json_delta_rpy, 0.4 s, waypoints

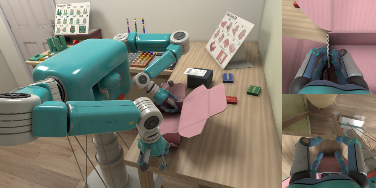R 441 -255 78, -2 15 -99, -83 55 10, 50, tips 0 -32 123, 32 0 123, 0 32 123, -32 0 123. L 402 94 30, 72 14 -68, 60 -62 50, 0, tips 0 6 122, 9 0 122, 0 -8 122, -7 0 123. Base. Camera 647 -653 609, -42 74 -52, 90 43 -11

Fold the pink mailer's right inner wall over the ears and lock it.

{"right": {"position": {"x": -7.7, "y": 62.8, "z": 10.0}, "rotation": {"roll": 13.8, "pitch": 2.7, "yaw": 0.1}, "grip": 0.41, "thumb": {"thumb_x": 0.0, "thumb_y": -0.3, "thumb_z": 0.0}, "index": {"index_x": 0.8, "index_y": 0.0, "index_z": -0.1}, "middle": {"middle_x": 0.0, "middle_y": -0.6, "middle_z": 0.1}, "ring": {"ring_x": 0.2, "ring_y": 0.0, "ring_z": 0.2}}, "left": {"position": {"x": -1.5, "y": 2.4, "z": -16.0}, "rotation": {"roll": 0.4, "pitch": 0.5, "yaw": -0.1}, "thumb": {"thumb_x": 0.0, "thumb_y": -21.3, "thumb_z": -15.4}, "index": {"index_x": -29.7, "index_y": 0.0, "index_z": -23.9}, "middle": {"middle_x": 0.0, "middle_y": 29.0, "middle_z": -24.9}, "ring": {"ring_x": 30.8, "ring_y": 0.0, "ring_z": -26.8}}, "base": {"forward": 0.3, "left": 0.0, "turn_left": 0.0}}
